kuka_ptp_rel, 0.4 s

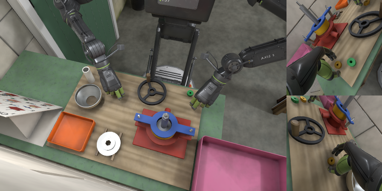R joints 39 60 -60 116 58 -49 8, 422 -187 42, 0 1 -100, 71 70 1, 46, tips 15 16 125, 24 77 125, 6 77 126, -10 41 60, -22 39 55. L joints 79 65 -113 129 29 -44 62, 378 185 42, 0 0 -100, -87 49 0, 46, tips 15 -16 124, 23 -77 125, 7 -77 125, -10 -41 61, -22 -40 55. Torso joints 455. Base. Camera 778 65 787, -43 -15 -89, -27 96 -3

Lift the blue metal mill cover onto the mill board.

R: PTP_REL {A1 7.53, A2 1.37, A3 5.85, A4 7.22, A5 4.31, A6 -11.81, A7 11.36}
R: GRIP(46.8)
R: SET_ring({ring_x 0.1, ring_y 0.6, ring_z 2.5})
R: SET_little({little_x 0.9, little_y -0.2, little_z 1.2})
L: PTP_REL {A1 10.63, A2 3.50, A3 6.15, A4 6.26, A5 16.84, A6 -8.58, A7 -3.11}
L: GRIP(46.3)
L: SET_ring({ring_x 0.1, ring_y -0.2, ring_z 1.4})
L: SET_little({little_x -0.4, little_y 0.0, little_z 1.3})
